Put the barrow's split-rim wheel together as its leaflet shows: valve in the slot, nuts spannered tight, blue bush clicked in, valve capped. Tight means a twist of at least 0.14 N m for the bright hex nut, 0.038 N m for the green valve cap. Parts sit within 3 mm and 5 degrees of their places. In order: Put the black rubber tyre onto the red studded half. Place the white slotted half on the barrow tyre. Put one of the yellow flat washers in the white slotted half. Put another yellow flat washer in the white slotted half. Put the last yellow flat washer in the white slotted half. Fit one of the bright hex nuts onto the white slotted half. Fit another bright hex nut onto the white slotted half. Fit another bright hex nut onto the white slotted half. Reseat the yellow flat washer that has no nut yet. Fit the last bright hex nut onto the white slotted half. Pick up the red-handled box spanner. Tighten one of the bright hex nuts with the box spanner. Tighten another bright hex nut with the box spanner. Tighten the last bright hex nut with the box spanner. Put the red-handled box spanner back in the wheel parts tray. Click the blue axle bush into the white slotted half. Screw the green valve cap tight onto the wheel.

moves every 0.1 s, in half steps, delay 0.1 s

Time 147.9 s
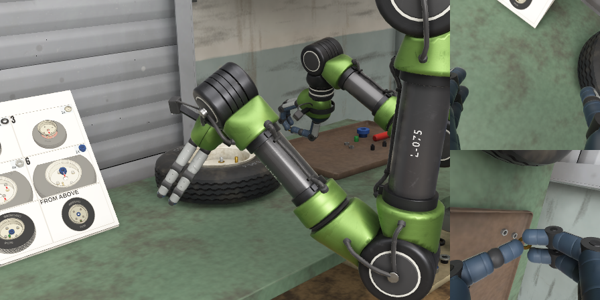C517 R534603631449566555432430521001t500490629i512506630m488509631e610590552 L479588511454581536536480591126t500575646i512426646m488426646e558603448

R422494420518402419500
R425494426505402415500
R430496429492404414500
R433498434482404412500
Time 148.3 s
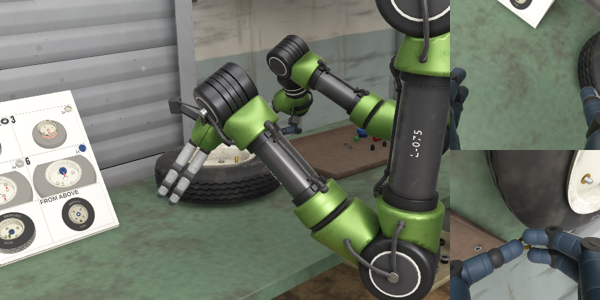C517 R521603618457583536411467470001t500490629i512506630m488509631e599585550 L479588511454581536536480591126t500575646i512426646m488426646e558603448

R436498440472408414500
R441498445464412418500
R441500443463412428500
R437504435466402444500
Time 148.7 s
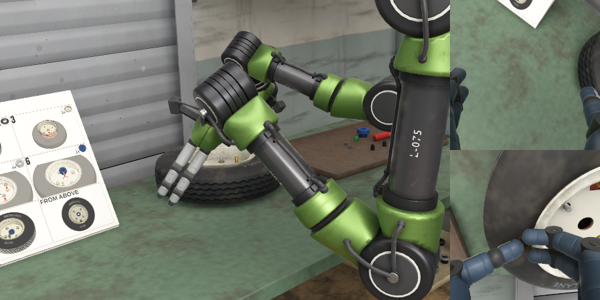C517 R511603608491599508429498430001t500490629i512506630m488509631e581570553 L478588511454581536536480591126t500575646i512426646m488426646e558603448

R439512433471398461500
R446524438479404480500
R460526453486426493500
R478520472492454500500
